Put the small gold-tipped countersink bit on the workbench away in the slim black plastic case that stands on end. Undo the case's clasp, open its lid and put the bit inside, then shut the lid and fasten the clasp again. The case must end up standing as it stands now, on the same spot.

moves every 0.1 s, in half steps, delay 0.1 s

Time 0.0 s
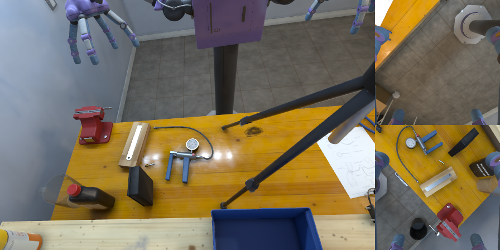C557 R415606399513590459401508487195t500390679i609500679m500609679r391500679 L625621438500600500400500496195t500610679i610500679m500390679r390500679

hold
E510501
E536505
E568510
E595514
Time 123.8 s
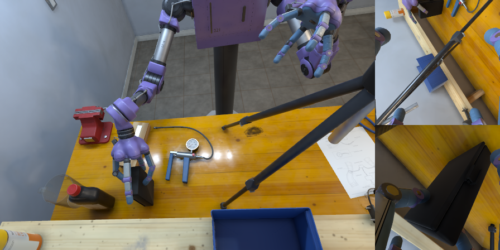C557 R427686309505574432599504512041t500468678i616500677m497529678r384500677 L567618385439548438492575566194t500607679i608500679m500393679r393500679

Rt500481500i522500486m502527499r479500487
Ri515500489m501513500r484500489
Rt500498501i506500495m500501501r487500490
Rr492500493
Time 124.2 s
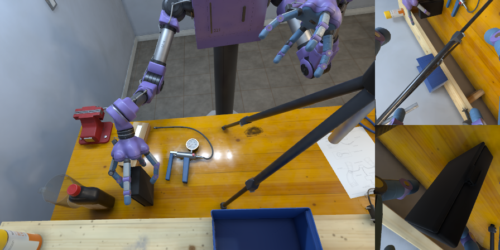C557 R427686309505574432599504511092t500446678i637500666m500557678r363500665 L567618385439548438492575566194t500607679i608500679m500393679r393500679

hold
Ri505500496r497500498
Ri505500496
Ri505500496
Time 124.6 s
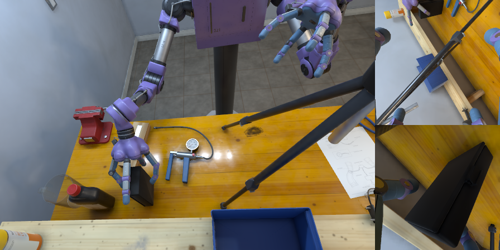C557 R427686309505574432599504512090t500446679i639500664m500555679r355500658 L567618385439548438492575566194t500607679i608500679m500393679r393500679

Ri505500495
R500496504
R499482516i504500496
R497468530
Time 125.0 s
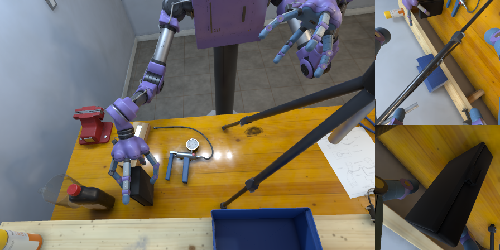C557 R427686309505574432599504512090t500446679i642500661m500555679r354500657 L567618385439548438492575566194t500607679i608500679m500393679r393500679

R496460538i505500496
R496458542i505500496
R492458548504500500500
R486456555508502498500i501500499
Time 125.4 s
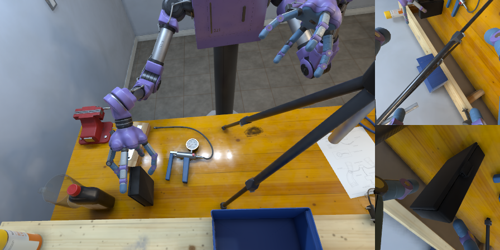C557 R426678317505573432599504511090t500446679i645500659m500555679r354500657 L567618385438548438492575566194t500607679i608500679m500393679r393500679

R483454563510502498500
R479454571512502498500
R477454575514504495500i502500498
R479456571514504495500
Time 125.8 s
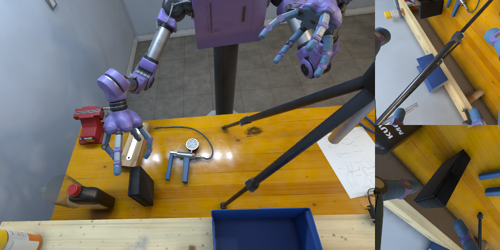C557 R423669330504577436600502510090t500446679i644500659m500555679r354500657 L567618385438548438492575566194t500607679i608500679m500393679r393500679

R486472545510502498500
R493490516
hold
hold
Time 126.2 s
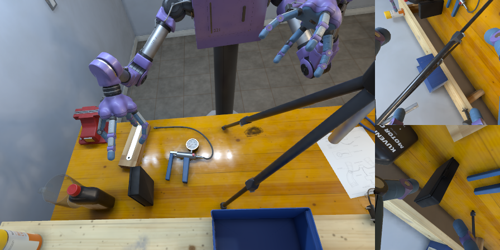C557 R420663340504581441600500508090t500446679i644500659m500555679r354500657 L568618385439548438492575566194t500607679i608500679m500393679r393500679

hold
hold
R500500500
hold
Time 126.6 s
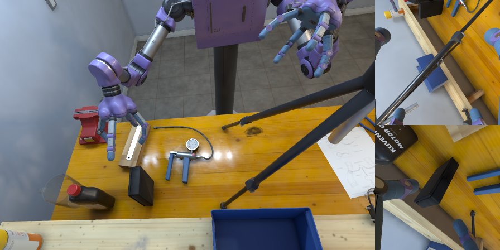C557 R420663340505581441600500508090t500446679i644500659m500555679r354500657 L567618385439548438492575566194t500607679i608500679m500393679r393500679

hold
hold
hold
hold
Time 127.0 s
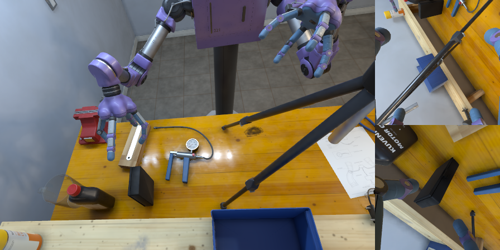C557 R420663340505581441600500508090t500446679i644500659m500555679r354500657 L567618385439548438492575566194t500607679i608500679m500393679r393500679

done
